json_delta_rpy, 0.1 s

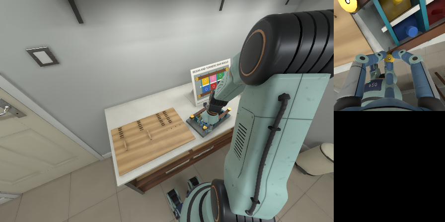R 294 -215 884, 1 -1 -100, -76 -65 0, 17, tips 0 -16 146, 14 7 146, -15 10 147. Base. Head -26 49. Camera 45 175 1485, 59 -29 -75, -43 -90 0

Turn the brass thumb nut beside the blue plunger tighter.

{"arm": {"position": {"x": 0.4, "y": 0.1, "z": -0.4}, "rotation": {"roll": 0.0, "pitch": 0.2, "yaw": -3.3}, "grip": 0.02}}
